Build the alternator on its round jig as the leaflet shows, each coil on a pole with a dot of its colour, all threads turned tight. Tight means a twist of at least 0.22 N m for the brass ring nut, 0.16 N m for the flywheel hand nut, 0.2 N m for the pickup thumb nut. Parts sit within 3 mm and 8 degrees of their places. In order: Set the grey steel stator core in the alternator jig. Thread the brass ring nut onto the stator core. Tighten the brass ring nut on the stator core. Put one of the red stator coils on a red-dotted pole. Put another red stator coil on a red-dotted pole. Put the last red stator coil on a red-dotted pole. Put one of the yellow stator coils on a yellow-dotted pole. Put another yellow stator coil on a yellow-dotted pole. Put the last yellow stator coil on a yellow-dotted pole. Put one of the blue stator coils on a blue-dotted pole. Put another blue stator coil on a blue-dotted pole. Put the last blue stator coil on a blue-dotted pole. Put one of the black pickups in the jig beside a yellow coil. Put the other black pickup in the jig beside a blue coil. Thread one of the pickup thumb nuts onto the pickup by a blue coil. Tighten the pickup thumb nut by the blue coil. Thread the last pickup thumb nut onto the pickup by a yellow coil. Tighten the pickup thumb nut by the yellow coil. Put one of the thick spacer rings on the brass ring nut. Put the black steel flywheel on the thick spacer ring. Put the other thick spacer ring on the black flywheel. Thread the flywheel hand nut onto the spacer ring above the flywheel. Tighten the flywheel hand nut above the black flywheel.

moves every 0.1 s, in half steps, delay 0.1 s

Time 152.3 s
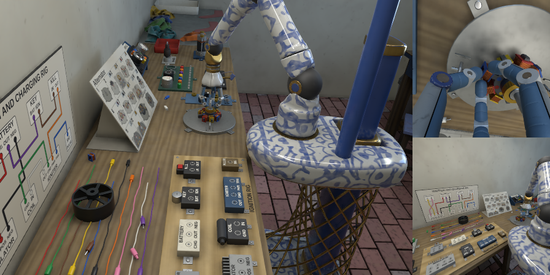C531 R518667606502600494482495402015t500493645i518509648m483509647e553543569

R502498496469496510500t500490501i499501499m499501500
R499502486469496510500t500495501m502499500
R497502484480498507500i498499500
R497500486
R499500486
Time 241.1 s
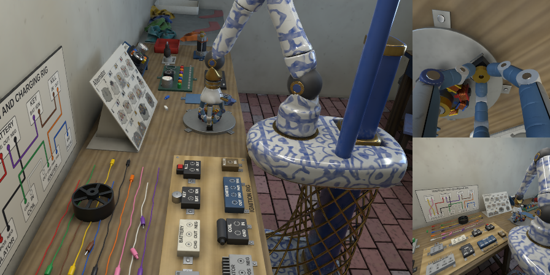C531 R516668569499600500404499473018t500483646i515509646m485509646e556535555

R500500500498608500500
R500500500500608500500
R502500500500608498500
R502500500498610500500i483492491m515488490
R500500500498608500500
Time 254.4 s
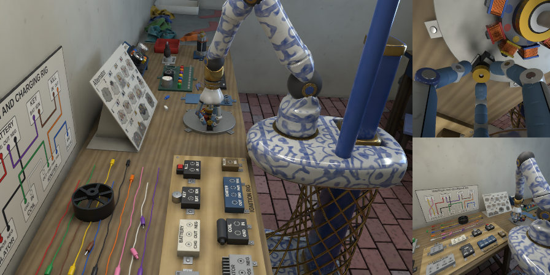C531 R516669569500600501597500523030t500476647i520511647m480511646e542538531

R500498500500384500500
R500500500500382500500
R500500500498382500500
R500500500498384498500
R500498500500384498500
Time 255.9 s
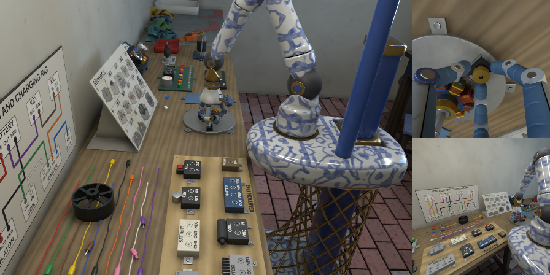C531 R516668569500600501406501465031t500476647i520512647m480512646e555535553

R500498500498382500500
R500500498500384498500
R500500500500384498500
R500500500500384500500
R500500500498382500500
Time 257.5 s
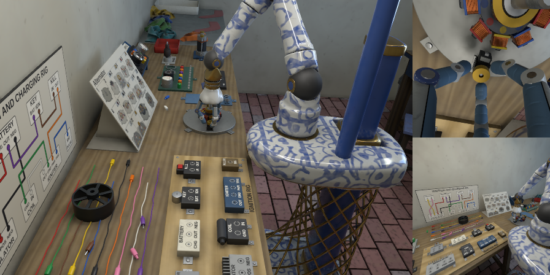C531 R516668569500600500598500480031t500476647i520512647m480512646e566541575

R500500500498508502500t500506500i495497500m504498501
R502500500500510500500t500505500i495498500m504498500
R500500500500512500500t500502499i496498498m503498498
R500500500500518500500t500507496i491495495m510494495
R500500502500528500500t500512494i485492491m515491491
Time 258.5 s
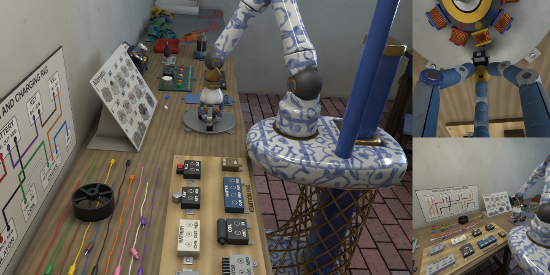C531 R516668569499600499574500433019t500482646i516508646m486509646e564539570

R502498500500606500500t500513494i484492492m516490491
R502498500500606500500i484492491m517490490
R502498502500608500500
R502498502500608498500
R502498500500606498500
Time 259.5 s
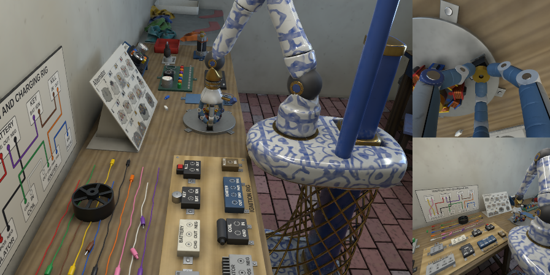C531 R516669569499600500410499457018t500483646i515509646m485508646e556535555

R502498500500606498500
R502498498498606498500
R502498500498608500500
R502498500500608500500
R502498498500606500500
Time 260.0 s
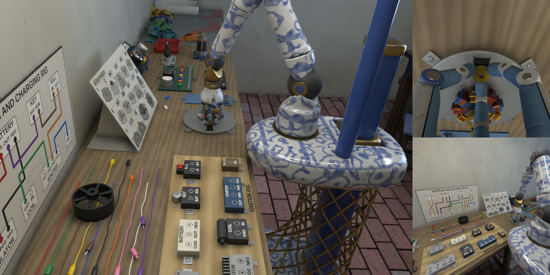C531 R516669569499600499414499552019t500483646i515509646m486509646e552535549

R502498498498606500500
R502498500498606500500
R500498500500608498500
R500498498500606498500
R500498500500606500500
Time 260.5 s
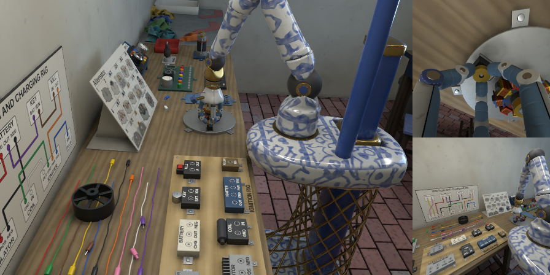C531 R516669569499600500497500600018t500483646i516509646m486509646e549536542

R500500500498606500500
R500500500498606500500
R500498500500606500500
R500498500500606498500
R502500500500606498500
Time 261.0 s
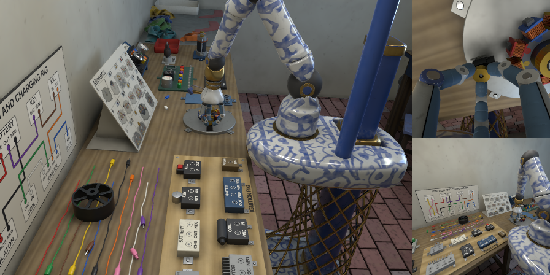C531 R516669569499600499582502558018t500482646i516509646m486509646e545537535

R502500500500606498500i483491491m515488490
R502498500500608500500e486508475
R500500500498606500500
R500500500498606500500
R500500500500600498500
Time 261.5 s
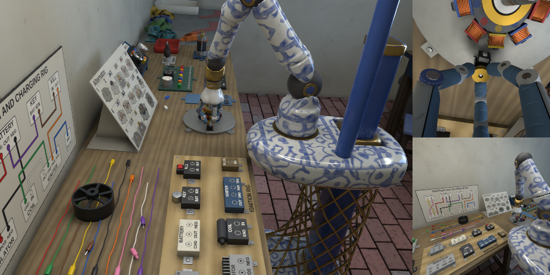C531 R516669569498600499593501463018t500482646i515508646m485507646e540539528

R500498500500562498500
R502498502500524500500
R502500502t500512494i487493493m514492492
Rt500510495i489494495m513493493
Rt500508496i492495496m511494495
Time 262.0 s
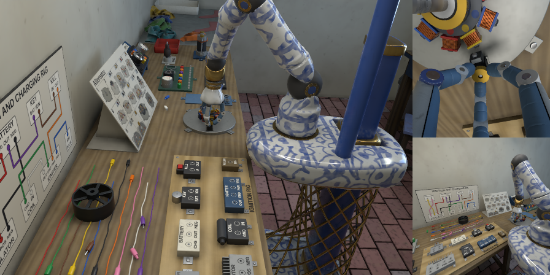C531 R516669569498600500565501424019t500482646i515508646m485507646e538541523

R500498500500502498500t500503499i497498499m504498499
R500498500502498496500t500499500i500500499m499500500
R500500500502458496500t500499500i501500500
R500500500500412498500t500498500i501501500m499500500
R500500500498388500500t500498500i502501500m498501500
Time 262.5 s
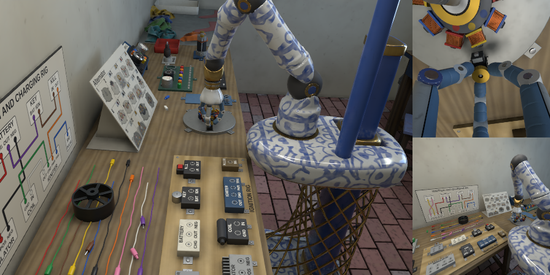C531 R516669569501600501579500439023t500480647i516510646m483508647e538542523

R500500500500386500500t500497500i503501500m497502500
R500498500500384500500m498502499
R500498498498384500500i503501500m498503500
R500498500498386500500i502501500
R500500500498386500500
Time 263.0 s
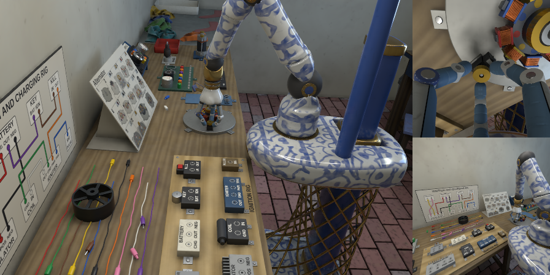C531 R516669569501600500592499540030t500476647i520511646m480510646e543538532

R500500500500384500500
R500500500500386500500
R500498500498386500500
R500498500498386500500
R500500500498384500500
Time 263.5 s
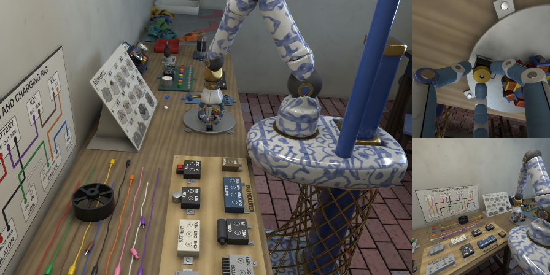C531 R516669569500600501509499600031t500476647i520512646m480511647e547536540

R500500500498386500500
R500498502498386500500
R500498500500386498500
R500500500500384498500
R500500500498386500500
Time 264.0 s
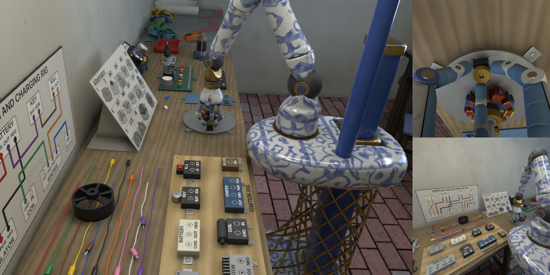C531 R516669569501600501417500556031t500476647i520512646m480511647e551535547

R500500500498386500500
R500500500500384500500
R500500500500386498500e516504533
R500500500498386498500
R500500502498386498500
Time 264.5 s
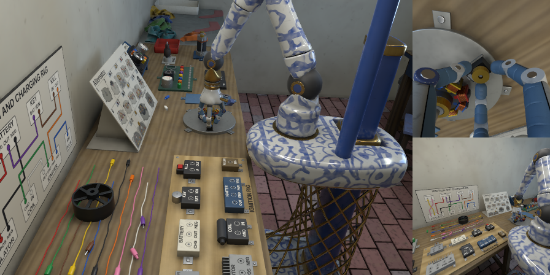C531 R516669569500600501411501454031t500476647i521512646m480511647e555535554

R500500500498384498500
R500500498498384500500
R502500500498386500500
R502500500500386500500
R500500500500386498500
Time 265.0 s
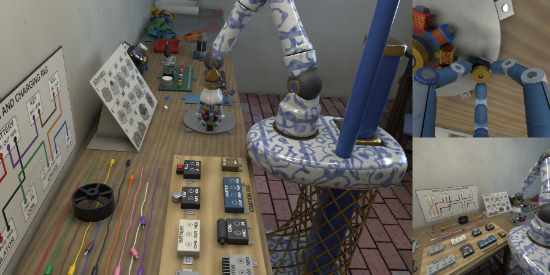C531 R516669569500600500498500400031t500476647i521512646m480511647e559537563

R500500500498384498500
R500500500498384498500
R500500500498386500500
R500500500498394500500
R500500500498432500500
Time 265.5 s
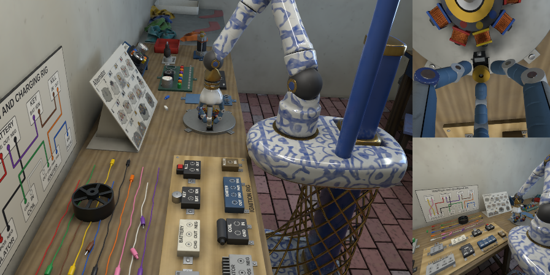C531 R516668569500600501586500449031t500476647i521512646m480511647e563540571

R500500500500474500500
hold
hold
R500500500498504502500t500503500i498499500m503499500
R500500500498506502500t500505500i496498500m505498500
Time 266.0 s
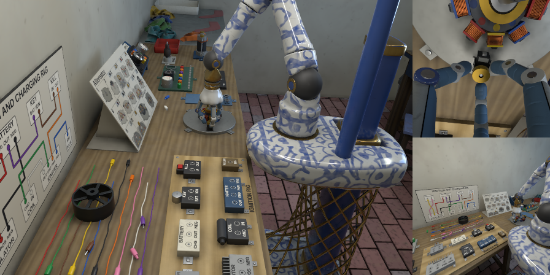C531 R516669569500600501595500468031t500476647i520512646m480511647e565541574

R500498500498506502500t500505500i496498500
R500498500498508502500t500505500i496498500m505497500
R500500500500514500500t500501500i496498500m504497500
R500500500500520500500t500503499i497498499m503498499
R500500500500528500500t500508496i491495495m509495495
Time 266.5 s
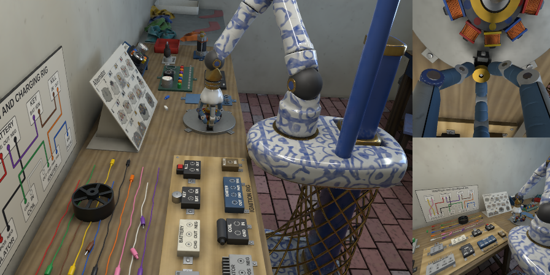C531 R516668569499600499591501459021t500481647i517509647m485509647e565541573

R502500500500540500500t500513494i484492491m515491491
R500500500500558500500t500515493i482491490m517490490
R500500500500578500500m516490490
R502498500500592500500i483492491
R502498500500602498500
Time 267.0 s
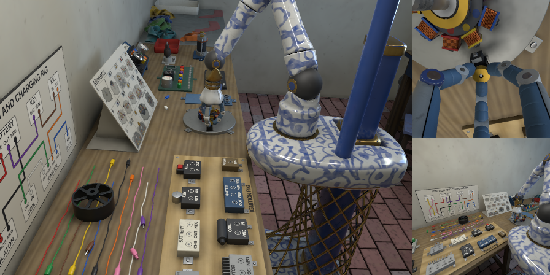C531 R516669569498600499558500419018t500482646i516508646m486509646e563539569

R502498500500608498500
R502498500500606500500
R502498500500606500500
R502498500500608500500
R502498498500606500500i485491491m517490490
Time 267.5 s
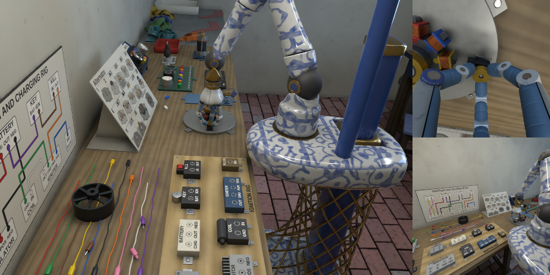C531 R516669569499600500464499407018t500483646i515509646m485509646e559536561

R502498498498608498500
R502498500498608498500
R502498498500608500500
R502498498500606500500
R502498498498608500500
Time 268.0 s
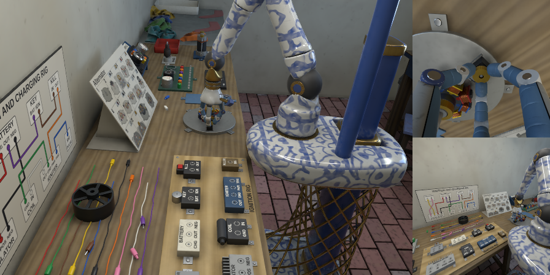C531 R516669569499600500402499479018t500483646i515509646m485509646e555535554

R502498498498608500500
R502498498498606498500
R500500498498606498500
R500500498500608498500
R502498498500608500500
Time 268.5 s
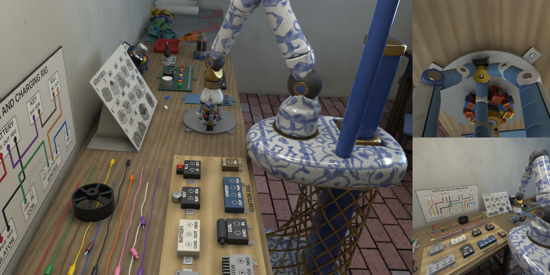C531 R516669569499600499429500571018t500483646i515509646m485509646e551535548

R502498498500608500500
R500498498498608500500
R500500498498608498500
R500500498500606498500
R500500498500606498500i483491491m515487490
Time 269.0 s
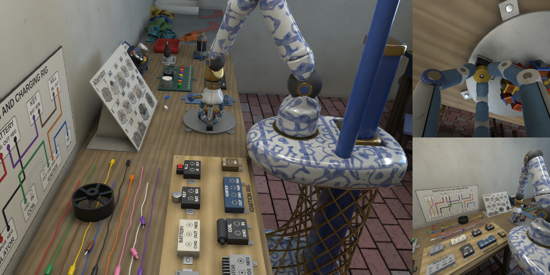C531 R516669569499600499521501598019t500483646i516508646m486510646e548536541

R500500500500608500500
R502498500500600500500
R502498500500562500500
R500500500500524500500
hold
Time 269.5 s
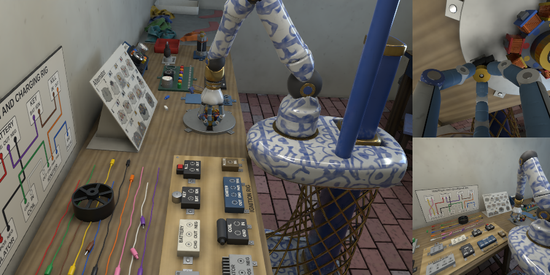C531 R516669569499600500584501555019t500483646i517508646m487509646e544537535

hold
R500498500500514498500t500516492i478491488m517485488
R500498500500530498500t500524486i469486479m526480479
R500498500500538498500t500525485i468485477m527480477
R500498500500538498500
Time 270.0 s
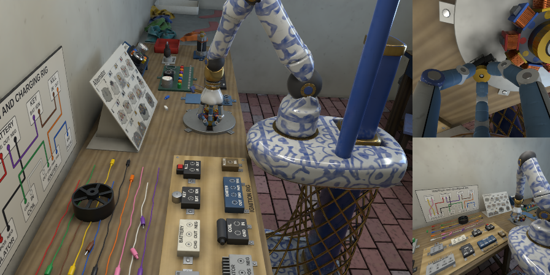C531 R516669569500600500591500542018t500483646i516508646m487509646e543538533

R502498500500538500500
R502498500500538500500
R502498500500538500500
R502498502500538498500i467487477m525478478
R502498502500540498500
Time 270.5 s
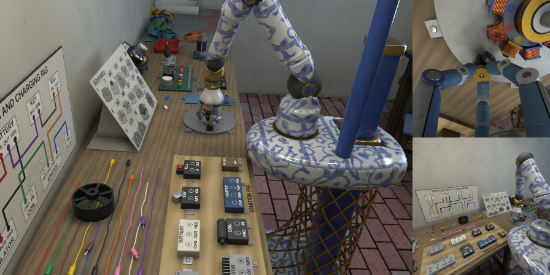C531 R516669569500600500600500509018t500483646i517506646m488510645e542539530

R502498502500538500500i466489477
R502498502500538500500
R502498502500538500500i465490477m524476478
R502498502500530500500
R502498500500520500500i465492477m523473478
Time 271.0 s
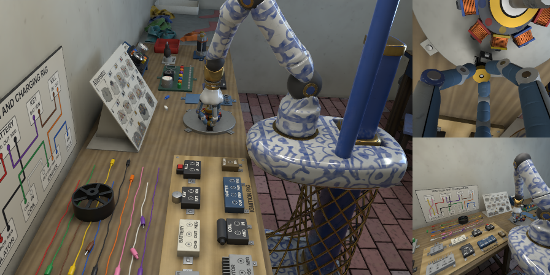C531 R516669569500600500597500475018t500483646i517505645m488512646e540540527

R502498498500514498500i467493479m523472477
R502498498500512498500t501525485i466494479
R502498500500512500500
R502498500500516500500t501525485m522471477
R500498500500524500500
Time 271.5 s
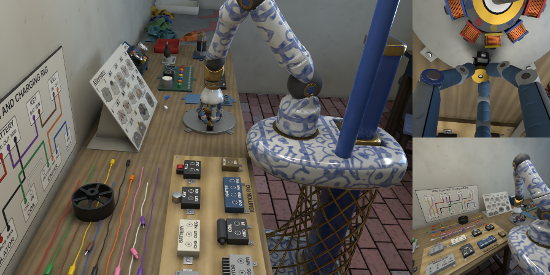C531 R516669570500600500593500463017t500482646i514507645m489512646e539540526

R500498500500532500500t501526485m521470477
R502498500500528500500
R502498500500520498500
R500500500500494500500
hold
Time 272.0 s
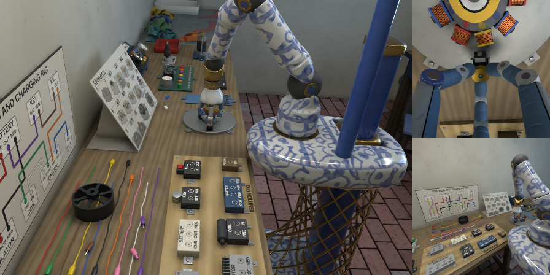C531 R516669569500600500585500447017t500483646i515507646m486507646e538541524

Rm525476477
hold
hold
R500496500500494500500t500516492i480492489m518487488
R500490500500482500500t500503499i496499499m503497499
R500476500500460500500t500499500i500501500m499500500
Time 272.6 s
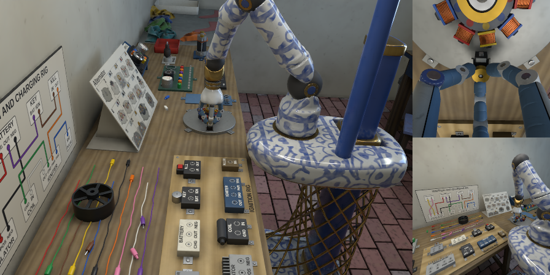C531 R516669569500600500588500453018t500482646i515508646m485507646e539541525

R500462500502444500500t500499500i501501500
R502470500502458500500t500498499i502500499m499501499
R502490500t500493500i507503500m493505500
Rt500489500i510506500m490508500
Rm492507501
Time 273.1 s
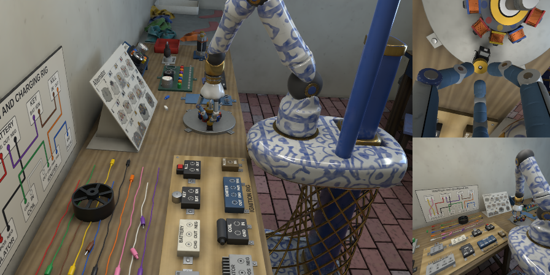C531 R517663570500600501599500483024t500479646i517509646m483508646e544537525

hold
Rt500495502i505503502m495504502
Rt500483504i516509504m484509504
Rt500465504i530518504m469518504
Rt500458500i538522500m464521500
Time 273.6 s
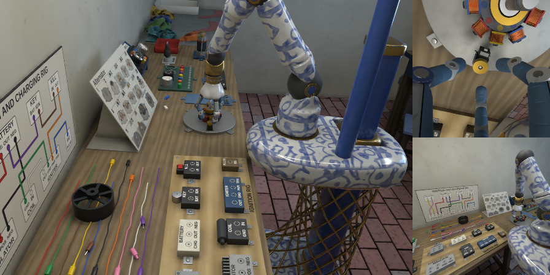C531 R517663569500600501599500483053t500465649i530517648m470517648e544537525

Rt500466496i532518496m469518496
Rm481511495
Rt500491497
hold
hold
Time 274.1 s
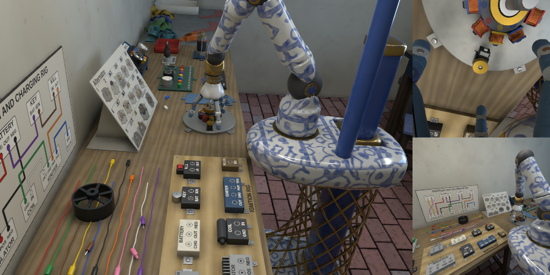C531 R517663569500600501599500483142t500419647i570540647m430540647e544537525

R500500504t500501500i499500500m501500500
R506496524t500512500i495497500m505497500
R515494547500498500500t500513500i490494500m510494500
R523492569t500511500i490494500m510494500
R526490584500498500500t500507500i491495500m509495500
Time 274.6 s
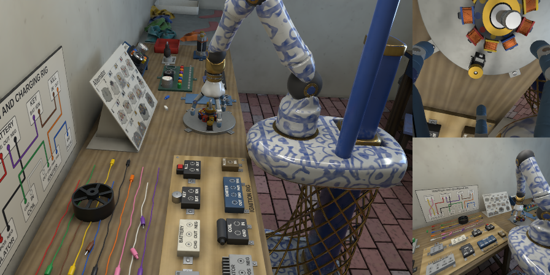C531 R518663574500600501599500483133t500427647i565537647m435538647e544537528

R529488600500498500500t500506500i490495500m509495500
R534488608500496500500t500505500i490495500m509495500
R536488612t500505500i491495500m509495500
R536488612502496500500t500506500i491494500m509494500
R534488614t500507500i490494500m509494500
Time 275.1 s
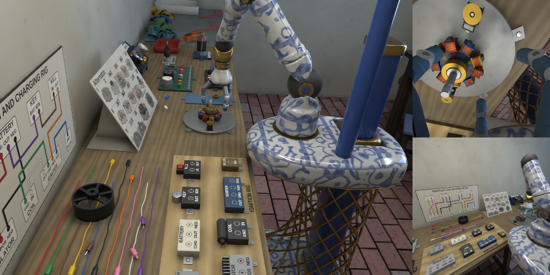C531 R527660601500600500599500486104t500437647i550529647m449530647e541540544

R534490614502496500500t500508500i490494500m510494500
R534498606t500508499i490494495m510495496
R531508594502498502500t500508500i490494491m510494492
R523524573502498502500t500508500i489494487m511494488
R515534547t500510496i490494490m511494489
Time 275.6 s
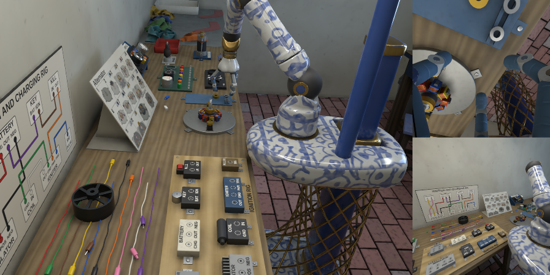C531 R536659630500600500599500489072t500449646i535520643m464521643e540549563

R506526524t500512492i495497494m509495493
Rt500512489i497498498m503498497
R500500500t500512490i497499499m503498499
Rt500509495i499500500m501499500
Rt500504501i493496497m507496497
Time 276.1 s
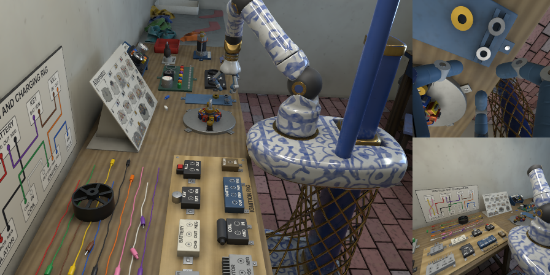C531 R538664636500600500599500490044t500467636i525514633m475514633e540553569

Rt500505500i486492492m514492492
R500510504t500496501i500500501m499501501
R499528510t500499497m495503503
R497544514t500502498i506503504m493504504
R497552514500498498500t500503498i503502501m497502501
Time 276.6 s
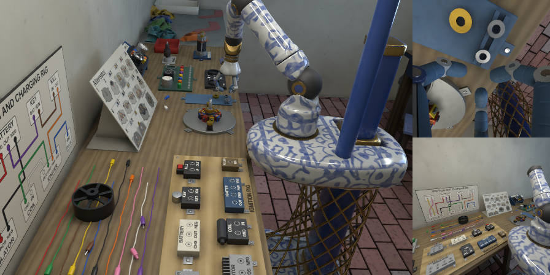C531 R538667637500600501599500490035t500470635i520512631m480512631e539555571

R499548510
R500538504500500500500
R500524500
hold
R500502500
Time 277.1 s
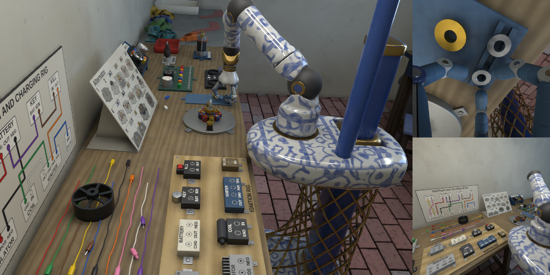C531 R538678639500600500600500490037t500473633i523514632m477513632e537562576

hold
hold
Rt500507500i495497500m505497500
Rt500512500i491494500m509494500
Rt500512500i490494500m510494500
Rt500501499i498499499m502499499
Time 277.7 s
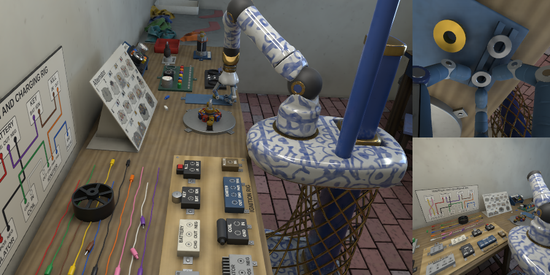C531 R538678639500600500600500490028t500479633i519511633m481511633e537562576

Rt500500498i497498497m503498497
hold
Rt500503499i496498498m504498498
hold
Rt500503499i496498498
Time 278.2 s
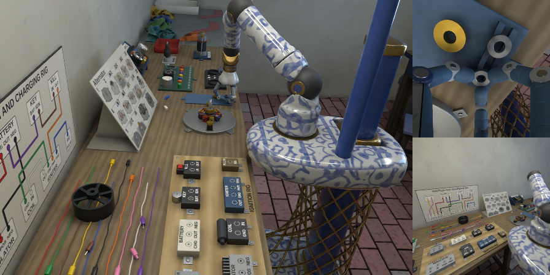C531 R538678639500600500600500490020t500482632i516509632m485509631e537562576

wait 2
R495480486t500505497i493496496m506496497
R488458471m507496496
R478446445t500506496i492495495
R468448424m508496495
R461446409t500507496i491494494m509495494
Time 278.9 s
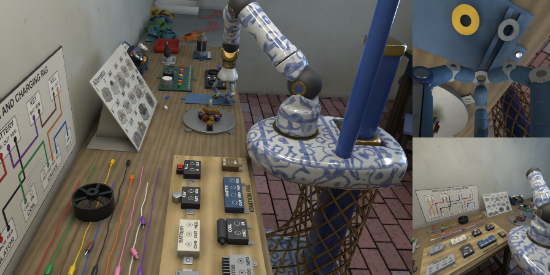C531 R535671633500600501600500490020t500482632i515509632m484509632e537556569

R457444399i490493493m510495493
R456444395498500500500t500508495m511494493
R458446397i489493492m511494492
R461452405
R464458416
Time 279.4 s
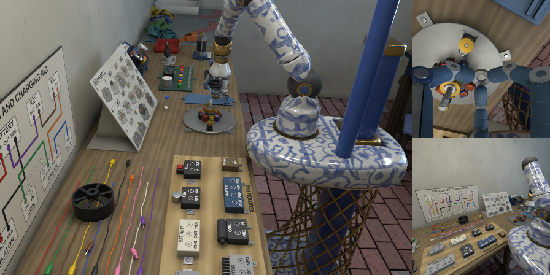C531 R524656607500600501600501490019t500482632i515509632m485509632e541541545

R471474434
R480488451
R490496475i491494494m510495494
Rt500506496i493495495m508496495
hold
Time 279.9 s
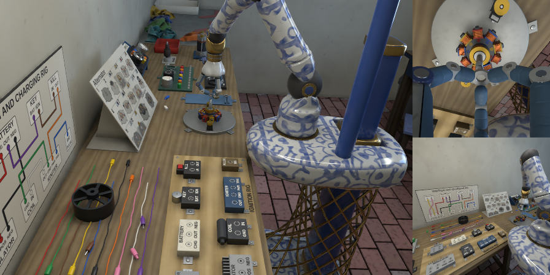C531 R517650591500600501600500490019t500482632i515509632m485509632e546536533

R500500502498500500500
hold
hold
hold
R498502500
R496506500
